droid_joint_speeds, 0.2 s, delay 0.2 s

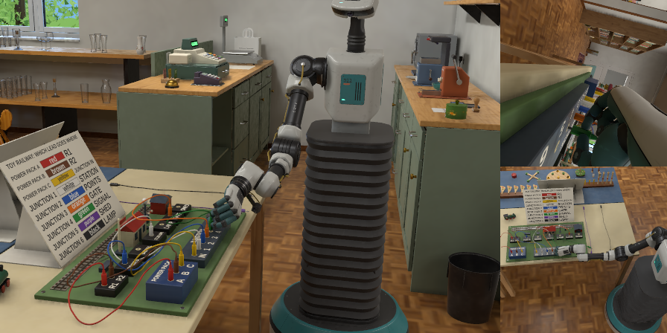R joints 38 5 56 -25 -23 -42, 720 -363 818, 52 -73 -45, 82 57 0, 1, tips 17 35 106, 19 56 108, 6 45 63, -10 43 56, -22 42 50. Torso joints 294. Base. Camera 2232 41 1416, -95 -18 -26, -19 98 2

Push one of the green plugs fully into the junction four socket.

[0.01, 0.00, -0.12, -0.11, 0.10, 0.13, 1.00, 0.000, 0.000, 0.000, 0.000, 0.000, 0.000, 0.000, 0.000, 0.000, 0.000, 0.000, 0.000, 0.000, 0.000, 0.000, 0.000, 0.000, 0.000, 0.00]
